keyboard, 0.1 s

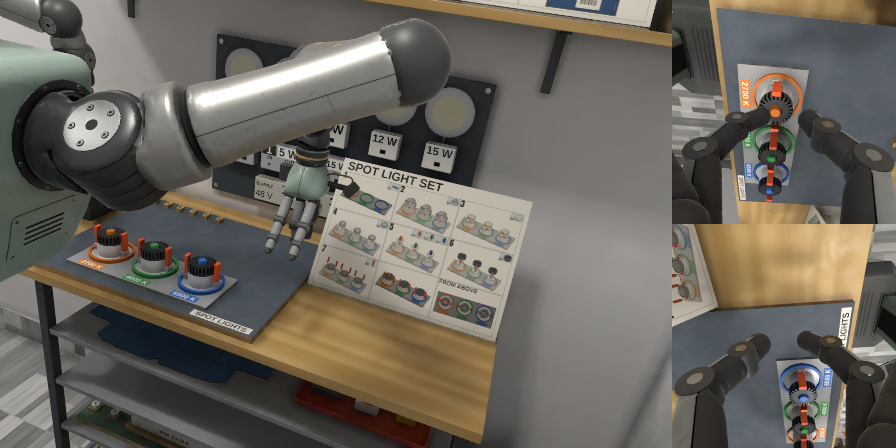R -6 441 898, 0 100 0, -35 0 -94, 21, tips 0 -20 145, 23 101 130, 0 19 147, -23 101 131. L -482 432 1061, 3 100 -2, 34 1 94, 22, tips 0 21 145, 23 -103 129, 0 -19 146, -23 -102 130. Base. Camera 626, 5 41 91, 99 -13 0

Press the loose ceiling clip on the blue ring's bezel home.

L> a20 r2 w10 e1
